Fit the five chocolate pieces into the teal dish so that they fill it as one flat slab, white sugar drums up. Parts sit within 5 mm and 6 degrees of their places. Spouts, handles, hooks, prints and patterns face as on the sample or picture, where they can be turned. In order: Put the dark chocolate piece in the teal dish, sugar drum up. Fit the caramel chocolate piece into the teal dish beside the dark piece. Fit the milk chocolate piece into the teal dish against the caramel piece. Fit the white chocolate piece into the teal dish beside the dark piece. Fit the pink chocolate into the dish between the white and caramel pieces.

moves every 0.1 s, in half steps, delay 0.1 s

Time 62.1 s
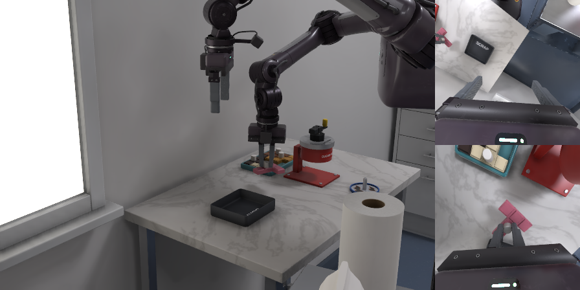C520 R537667681500600500596500471018e590566721 L501595592500600500481500402110e543509532

R509498548500536500500
R509498548502538499500
R511498547502538499500
R511498547500536500500
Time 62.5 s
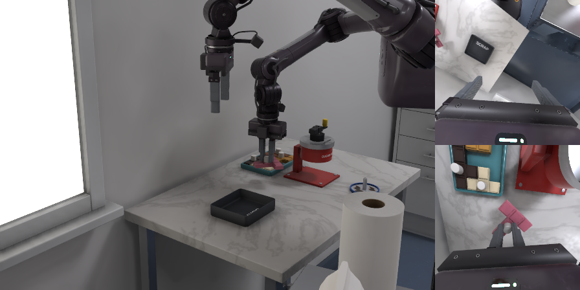C520 R539667690500600500585500448018e596565724 L501595593500600500481500402110e543509532

R512498549501536502500
R513498546501538502500
R513498546500538500500
R513498546500536500500
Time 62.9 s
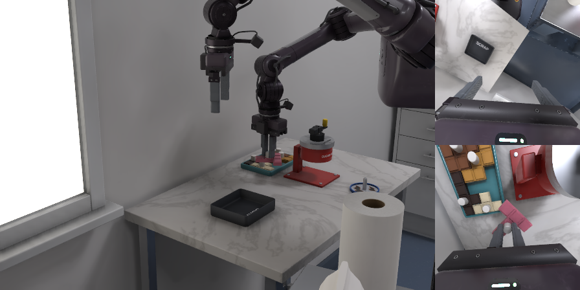C520 R541667702500600500567500426018e602564727 L501595593500600500481500402110e543509532

R512498549500536500500
R514500547500536500500
R513500546500536500500
R513500546500536500500
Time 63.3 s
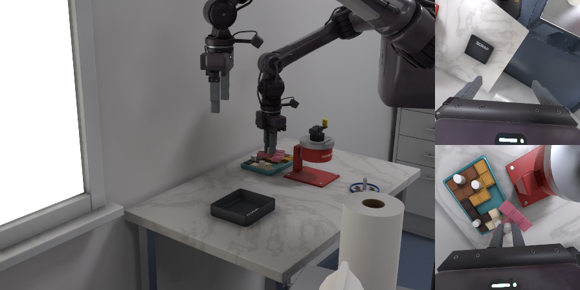C520 R543667713500600500543500410018e607564729 L501595593500600500481500402110e543509532

R513500546500534500500
R512504541500530500500
R511508537503524500500
R509510528503516500500
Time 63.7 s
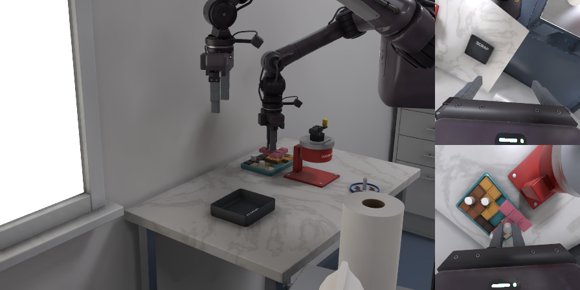C520 R545669723500600500521500402018e610563729 L501595593500600500481500402110e543509532

R506510518500510500500
R505508509500506500500
R504506502
R503504500500502500500
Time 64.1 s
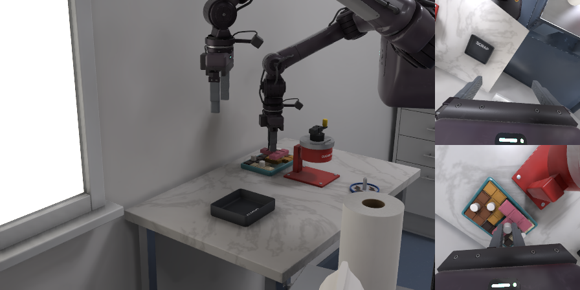C520 R546671726500600500516500401018e610564729 L501595593500600500481500402110e543509532

hold
hold
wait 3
R502498496
R502496493
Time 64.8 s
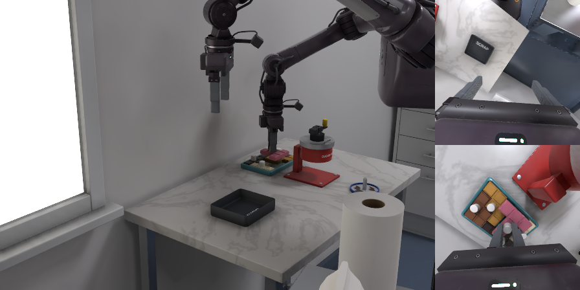C520 R546672726500600500515500401018e610564729 L501595593500600500481500402110e543509532

R502496493
hold
R500498497
hold
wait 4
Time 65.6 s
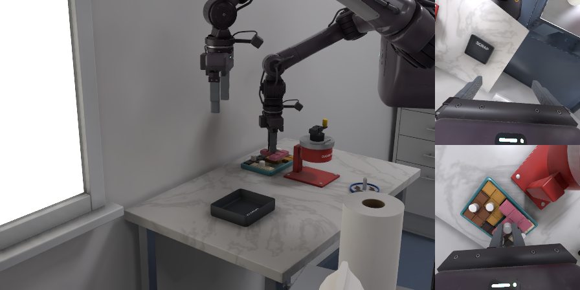C520 R546672725500600500515500401018e610565729 L501595593500600500481500402110e543509532

R503502498
R503510498
R502516499e486504495
R502518499e484504495
R500518497501498502500
